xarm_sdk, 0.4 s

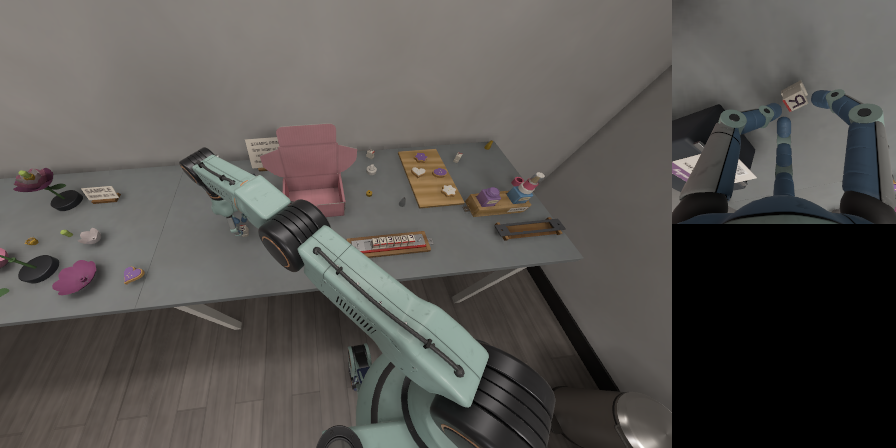R 498 493 50, 0 -1 -100, -60 80 -1, 28, tips 0 -12 146, 37 22 146, -10 6 147. Base. Head -6 57. Camera 42 204 700, 54 -5 -84, -10 -100 0
arm.set_servo_cartesian([497.9, 493.0, 50.5, -179.3, -0.4, -143.4])
arm.set_gripper_position(170)
arm.move_thumb(0.0, -11.8, 146.1)
arm.move_index(37.2, 21.6, 146.4)
arm.move_middle(-10.3, 5.9, 146.8)
base.move(0.0, 0.0, 0.0)
head.move(-5.6, 57.4)

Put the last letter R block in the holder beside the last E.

arm.set_servo_cartesian([495.9, 492.3, 31.5, -179.3, -0.4, -143.4])
arm.set_gripper_position(171)
arm.move_thumb(0.0, -11.9, 146.1)
arm.move_index(37.2, 21.7, 146.4)
arm.move_middle(-10.4, 5.9, 146.7)
base.move(0.0, -0.1, 0.0)
